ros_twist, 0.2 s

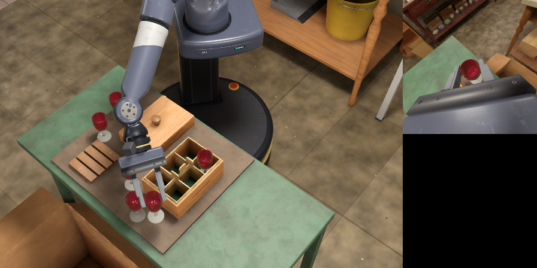R 746 -267 154, 79 12 -60, 15 -99 0, 42. Base. Camera 1408 -242 1260, -60 9 -79, 18 98 -2

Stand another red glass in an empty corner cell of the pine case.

twist: {linear: {x: -0.099, y: 0.106, z: 0.161}, angular: {x: 0.00, y: 0.00, z: 0.00}}
gripper: {position: 0.033}
cmd_vel: {linear: {x: 0.000, y: 0.000}, angular: {z: 0.00}}
